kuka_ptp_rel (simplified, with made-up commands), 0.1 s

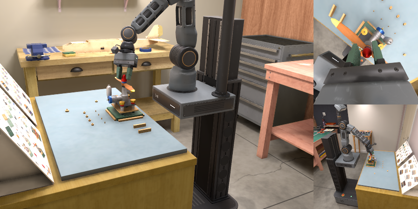R joints 3 -4 137 35 36 101, 395 46 197, 27 32 -91, 76 -65 0, 33. Torso joints 532. Base. Camera 852 1285 550, -42 -84 -34, -90 44 2

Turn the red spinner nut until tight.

PTP_REL {A1 -0.48, A2 -0.49, A3 -1.36, A4 -2.46, A5 2.89, A6 -0.40}
